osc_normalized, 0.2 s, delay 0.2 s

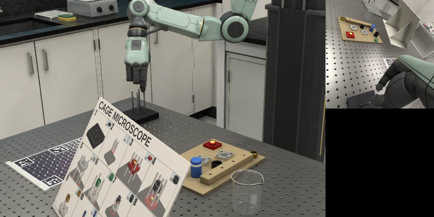R 482 -228 132, -8 -7 -99, 73 67 -10, 3, tips 19 40 149, 21 73 150, 8 52 90, -13 48 79. Camera 1519 1018 660, -63 -69 -36, -73 68 -3

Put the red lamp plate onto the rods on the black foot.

[0.006, 0.180, -0.031, 0.067, 0.014, -0.105, 0.77, -0.003, -0.048, 0.003, -0.005, 0.049, 0.001, 0.000, 0.000, 0.000, 0.000, 0.000, 0.000]
